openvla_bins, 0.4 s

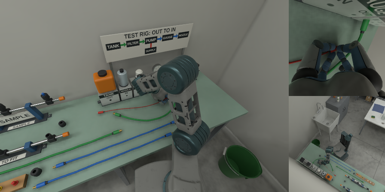R 151 10 825, 54 30 78, 83 -5 -56, 13, tips 0 -19 156, 13 0 153, 0 13 153, -18 0 156. Base. Head -4 47. Camera 634, 0 -68 -73

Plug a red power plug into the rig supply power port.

128 123 123 128 128 128 0 128 129 127 127 128 127 128 127 127 130 128 127 128 128 128 128 128
